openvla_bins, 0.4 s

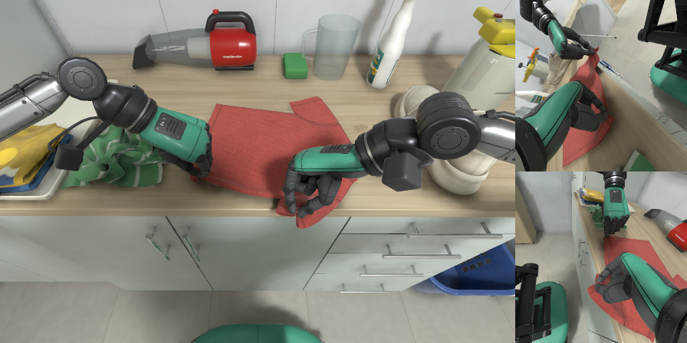R 66 61 400, -20 79 57, -81 -47 36, 0, tips 15 41 122, 17 54 124, 6 45 63, -10 43 56, -22 42 51. L -113 1 466, 4 46 89, -98 -17 13, 0, tips 15 -41 123, 17 -53 124, 6 -45 63, -10 -43 56, -22 -42 51. Base. Head 0 46. Camera 1294, 0 -61 -80

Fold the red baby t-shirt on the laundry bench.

131 110 125 130 122 117 0 128 129 128 128 128 128 128 128 128 128 128 128 128 128 128 128 121 127 113 124 131 0 128 128 128 128 128 128 128 128 128 128 128 128 128 128 128 128 128 128 128 128
